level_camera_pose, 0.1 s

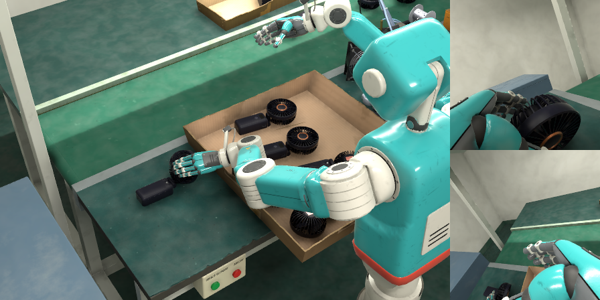R 84 730 1163, -74 36 -57, -52 24 82, 62, tips 10 -5 82, 14 67 83, 3 67 83, -8 67 80, -19 67 69. L -101 1013 1067, -65 69 34, 74 45 51, 62, tips 10 5 82, 14 -67 83, 3 -67 83, -8 -67 80, -19 -67 69. Camera 1083, -1 67 74, 100 1 0
R521683541426536443448524582062t500500500i500500500m500500500r500500500l500500500 L475753517435569534574545551062t500500500i500500500m500500500r500500500l500500500

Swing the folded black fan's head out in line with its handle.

L474754517435568534574545551062
